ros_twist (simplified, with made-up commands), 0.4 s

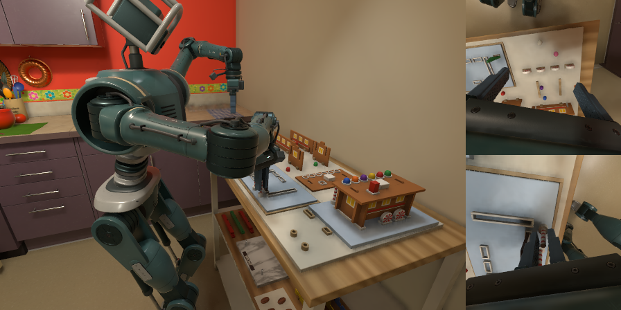R 411 -84 66, 0 0 -100, -76 -65 0, 16. L 314 273 248, 0 0 -100, 0 100 0, 110. Base. Camera 336 -751 446, -2 92 -38, 100 2 0

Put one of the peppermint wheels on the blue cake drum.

right_twist: {linear: {x: 0.000, y: -0.002, z: 0.087}, angular: {x: 0.00, y: 0.00, z: 0.00}}
right_gripper: {position: 0.016}
left_twist: {linear: {x: 0.000, y: 0.000, z: 0.000}, angular: {x: 0.00, y: 0.00, z: 0.00}}
left_gripper: {position: 0.110}
cmd_vel: {linear: {x: 0.000, y: 0.000}, angular: {z: 0.000}}
